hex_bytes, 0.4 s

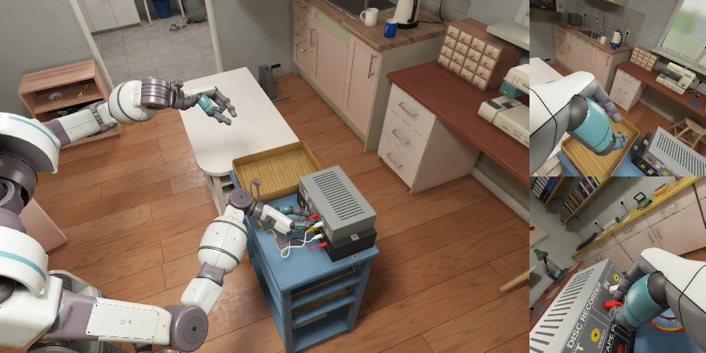R 84 984 754, 85 38 36, 37 4 -93, 5, tips 21 40 153, 24 77 155, 9 54 89. L -170 674 961, 69 68 -24, -33 0 -94, 9, tips 21 -38 153, 23 -79 155, 9 -55 93. Base. Camera 1113, -5 71 70, 100 7 0

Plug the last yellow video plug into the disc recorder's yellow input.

8797F576382C7EB7DFEB6809804800800800800800800800800800800800800800EC0800800800800800800800800800800800800
